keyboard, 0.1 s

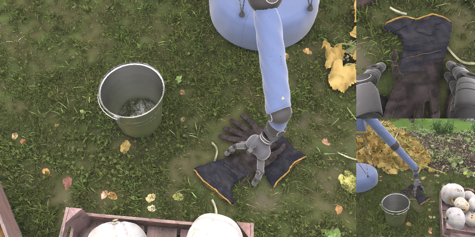R 171 1656 669, -46 85 -27, -56 -4 82, 150, tips 0 -87 177, 15 86 178, -15 86 178. Camera 1680, -6 87 48, 100 6 0

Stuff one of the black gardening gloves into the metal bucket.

> f1 w1 x1
